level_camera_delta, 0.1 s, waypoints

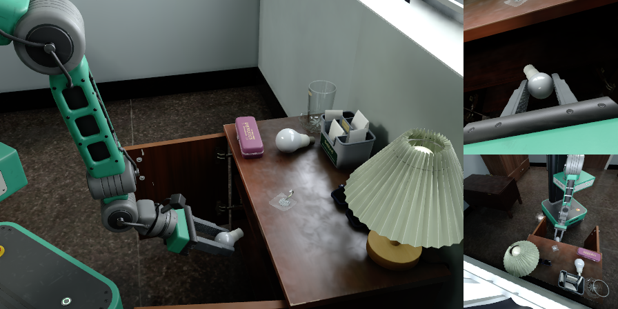R -21 786 728, 81 57 17, 21 0 -98, 44. Camera 1110, 0 59 80, 100 1 0

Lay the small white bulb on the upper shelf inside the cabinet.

R520510510500500500496
